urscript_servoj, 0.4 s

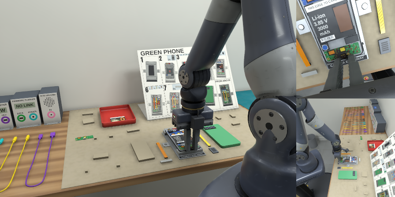R joints 9 25 126 0 29 18, 321 -41 31, 0 0 -100, -46 -89 0, 13. Torso joints 469. Base. Camera -87 488 427, 71 -62 -34, -67 -74 -3
servoj([0.1607, 0.4442, 2.1964, 0.0061, 0.5024, 0.3125])
rq_move(224)
set_torso([0.469])
set_base([0.000, 0.000, 0.0000])

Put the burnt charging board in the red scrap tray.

servoj([0.1594, 0.4439, 2.1954, 0.0047, 0.5042, 0.3149])
rq_move(238)
